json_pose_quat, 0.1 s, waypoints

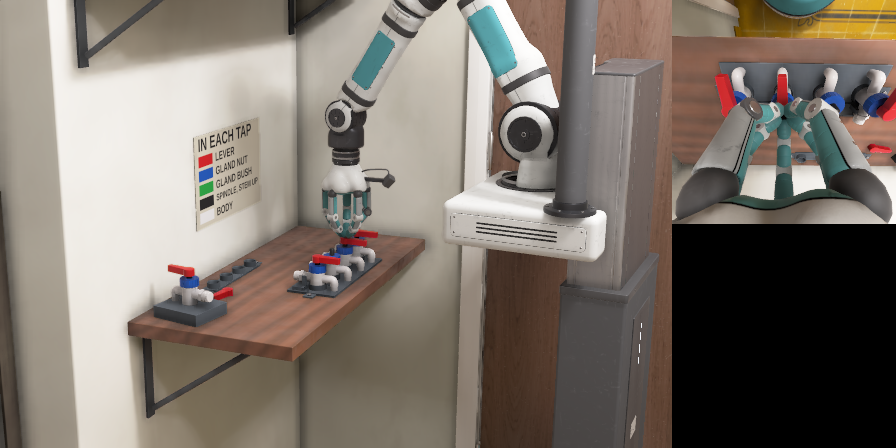R 484 -32 94, 0 0 -100, 74 67 0, 8, tips 0 -13 146, 12 -4 145, 7 9 145, -7 9 146, -11 -4 145. Base. Camera -485 1873 666, 45 -86 -25, -89 -46 0
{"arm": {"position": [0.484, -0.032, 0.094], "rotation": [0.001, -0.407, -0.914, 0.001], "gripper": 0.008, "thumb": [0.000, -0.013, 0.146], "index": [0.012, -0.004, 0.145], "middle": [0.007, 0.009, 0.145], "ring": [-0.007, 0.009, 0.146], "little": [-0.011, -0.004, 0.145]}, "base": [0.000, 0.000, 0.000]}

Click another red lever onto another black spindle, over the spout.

{"arm": {"position": [0.484, -0.032, 0.090], "rotation": [-0.003, -0.411, -0.912, 0.002], "gripper": 0.000, "thumb": [0.000, -0.013, 0.147], "index": [0.013, -0.004, 0.147], "middle": [0.007, 0.011, 0.147], "ring": [-0.007, 0.010, 0.147], "little": [-0.011, -0.004, 0.147]}}
